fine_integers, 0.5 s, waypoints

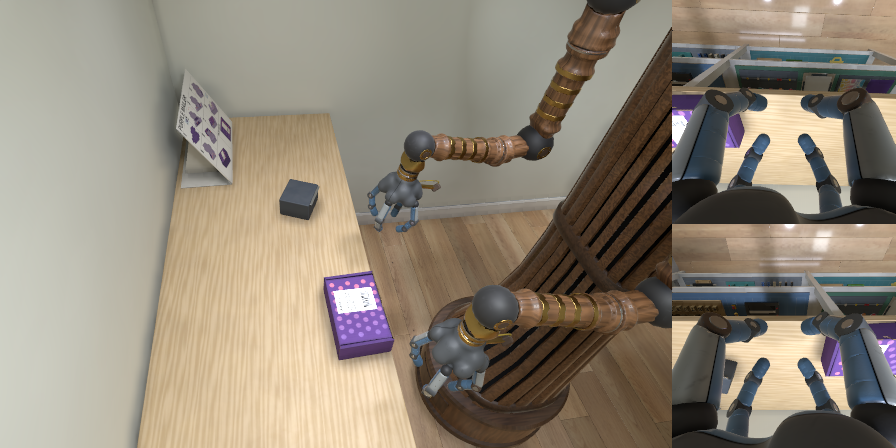R 536 -177 161, 17 0 -99, 69 71 12, 69, tips 0 -44 179, 45 0 179, 0 45 179, -45 0 179. L 536 321 163, 18 0 -98, -73 68 -13, 70, tips 0 45 179, 44 0 179, 0 -45 179, -45 0 179. Base. Camera 873 691 1107, -13 -67 -73, -99 15 5
53569,-17748,16095,11355,27565,980,6946,0,-4442,17916,4472,5,17892,-41,4464,17915,-4491,-36,17894,53595,32054,16292,-11988,27269,-1106,6975,0,4478,17897,4439,13,17876,11,-4457,17879,-4458,20,17902,0,0,0

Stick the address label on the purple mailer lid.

done
